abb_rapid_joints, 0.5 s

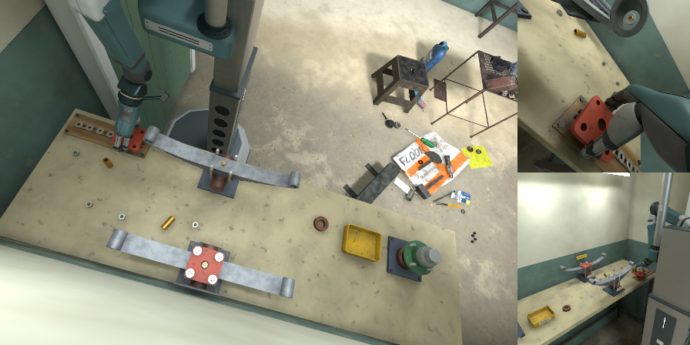R joints -77 64 128 -50 -16, 142 392 43, 17 0 -99, 0 100 0, 78, tips 16 -1 126, 21 92 126, 4 93 126. Torso joints 824. Base. Camera -216 741 866, -9 -41 -91, -95 -24 21
MoveAbsJ [-77.4,63.6,128.2,-49.9,-15.6], vmax, fine, tool0;
g_MoveTo 78.0;
Set_thumb [15.6,-0.6,125.7];
Set_index [21.2,92.1,125.6];
Set_middle [4.0,92.6,125.6];
Set_torso [824.3];
Set_base [0.0,0.0,0.0];

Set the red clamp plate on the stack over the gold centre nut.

MoveAbsJ [-76.6,42.4,136.4,-37.0,-15.8], vmax, fine, tool0;
g_MoveTo 63.3;
Set_thumb [16.8,37.0,123.9];
Set_index [20.3,63.8,123.6];
Set_middle [4.2,78.1,124.3];
Set_base [-0.1,0.0,0.0];
